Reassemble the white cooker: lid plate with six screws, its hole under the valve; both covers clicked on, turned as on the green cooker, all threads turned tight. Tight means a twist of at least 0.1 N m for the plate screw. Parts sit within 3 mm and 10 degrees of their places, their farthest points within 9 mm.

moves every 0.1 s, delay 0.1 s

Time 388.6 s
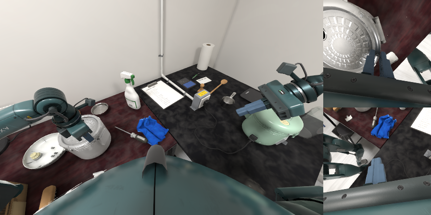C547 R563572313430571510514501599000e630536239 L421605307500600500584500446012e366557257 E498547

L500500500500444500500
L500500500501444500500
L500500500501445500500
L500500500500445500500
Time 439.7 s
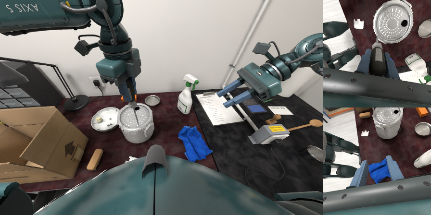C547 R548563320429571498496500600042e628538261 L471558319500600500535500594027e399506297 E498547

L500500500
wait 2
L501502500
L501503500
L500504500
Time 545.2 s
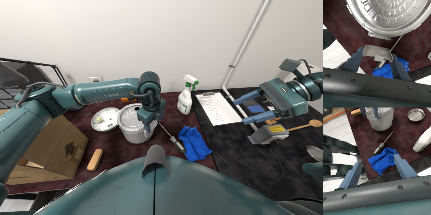C547 R562569312430571510514500599074e630531238 L487603319500600500561500580059e414553309 E498547

hold
L500500500
hold
L500501500
L498509501
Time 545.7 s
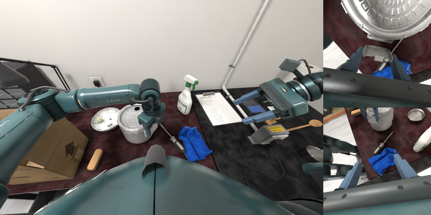C547 R562569312430571510514500599074e630531238 L487606319500600500561500580059e413556308 E498547

L497517503
L496520504500499500500
L496518503
L496514503
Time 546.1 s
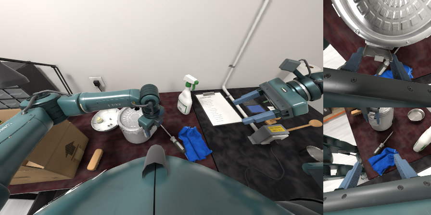C547 R562569312430571510514500599074e630531238 L486613320500600500560500580059e413558307 E498547

L497510502
hold
hold
hold
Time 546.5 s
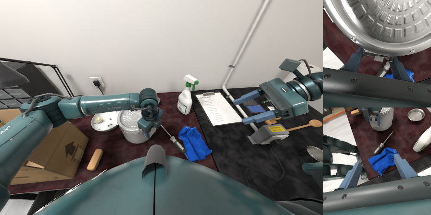C547 R562569312430571510514500599074e630531238 L485617321500600500560500580059e412560306 E498547

hold
L500500501
L499500501
L498500502
L497500502
L498500502
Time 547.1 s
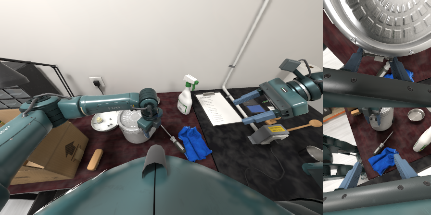C547 R562569312430571510514500599074e630531238 L485617321500600500560500580059e411560306 E498547

L498500503
L500500500
hold
hold
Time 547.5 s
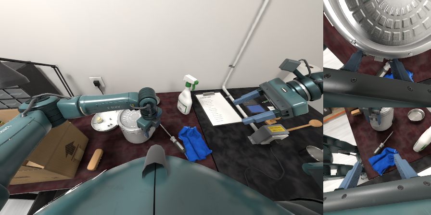C547 R562569312430571510514500599074e630531238 L484617322500600500560500580059e411560306 E498547

hold
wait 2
L500502500
L500503500
L500504500
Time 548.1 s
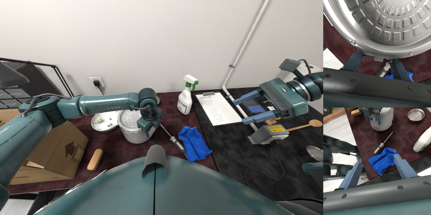C547 R562569312430571510514500599074e630531238 L484617322500600500560500580059e411560306 E498547

L500504500
L500504500
L500504500
L500506500
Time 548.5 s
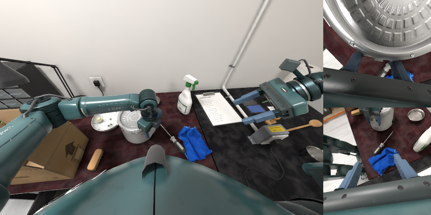C547 R562569312430571510514500599074e630531238 L484618322500600500560500580059e411561306 E498547

L500507500
hold
L500506500499500500500
hold
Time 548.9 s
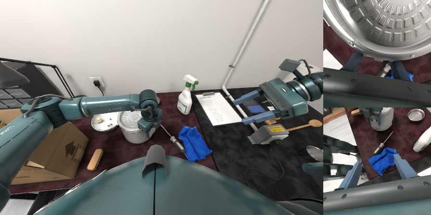C547 R562569312430571510514500599074e630531238 L484619322499600500560500580059e412561306 E498547

hold
L500504500500500499513
L500502500
hold
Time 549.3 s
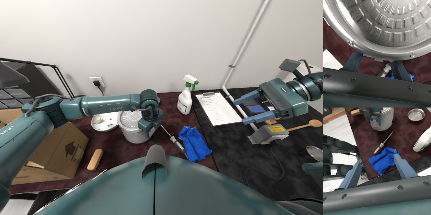C547 R562569312430571510514500599074e630531238 L484619322498600500560501580065e412561306 E498547

hold
hold
hold
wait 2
L500478500
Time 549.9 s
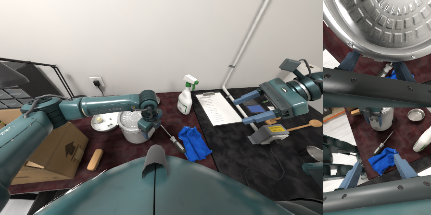C547 R562569312430571510514500599074e630531238 L484619322499600500560500580072e412561306 E498547

L499456500499500500460
L496448503500500500460
L491454507500500500460
L478472517500500500460
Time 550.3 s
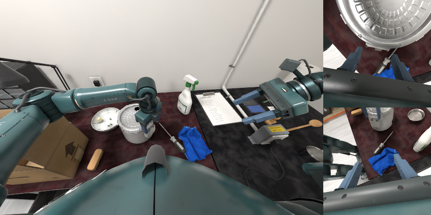C547 R562569312430571510514500599074e630531238 L484604322500600500560500580061e411555307 E498547

L465490527499500500464
L458500532499499500500
L458502533
L459502532
